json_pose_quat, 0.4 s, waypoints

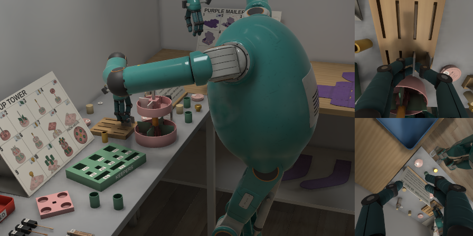R 338 -330 307, -1 0 -100, -72 69 1, 46, tips 0 -32 145, 12 31 147, -12 31 147. L 484 66 50, -7 1 -100, -1 -100 -1, 0, tips 0 8 144, 12 -7 146, -12 -7 146. Base. Camera -414 1702 914, 35 -84 -42, -93 -37 -4
{"right": {"position": [0.338, -0.330, 0.307], "rotation": [0.005, 0.393, -0.920, -0.001], "gripper": 0.046, "thumb": [0.000, -0.032, 0.145], "index": [0.012, 0.031, 0.147], "middle": [-0.012, 0.031, 0.147]}, "left": {"position": [0.484, 0.066, 0.050], "rotation": [0.006, -0.999, 0.004, 0.035], "gripper": 0.000, "thumb": [0.000, 0.008, 0.144], "index": [0.012, -0.007, 0.146], "middle": [-0.012, -0.007, 0.146]}, "base": [0.000, 0.000, 0.000]}

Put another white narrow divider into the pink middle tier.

{"right": {"rotation": [0.004, 0.397, -0.918, -0.001], "gripper": 0.047}, "left": {"position": [0.478, 0.062, 0.117], "rotation": [0.007, -0.997, 0.063, 0.033], "thumb": [0.000, -0.016, 0.130], "index": [0.012, 0.012, 0.137], "middle": [-0.012, 0.010, 0.137]}}
